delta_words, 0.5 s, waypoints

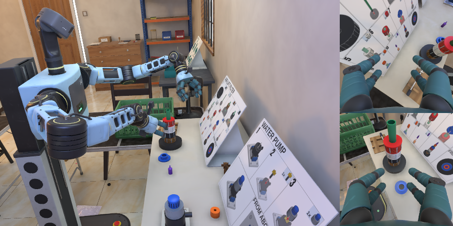R -86 515 990, 34 68 65, 89 0 -46, 48, tips 19 -32 131, 19 33 131, -19 32 132, -19 -32 131. L 81 466 1264, 30 79 -53, -87 0 -50, 66, tips 18 41 131, 19 -41 131, -19 -41 131, -19 41 131. Base. Camera 1451, -3 40 92, 100 7 0

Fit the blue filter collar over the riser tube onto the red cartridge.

R right 18 down 79 near 11 tipaway 8 cw 1 tipright 4 close 3t500501500i500498500m500500500r500501500 L right 1 down 1 tipaway 0 open 1t500500500i500499500m500500501r500499500 B500500500
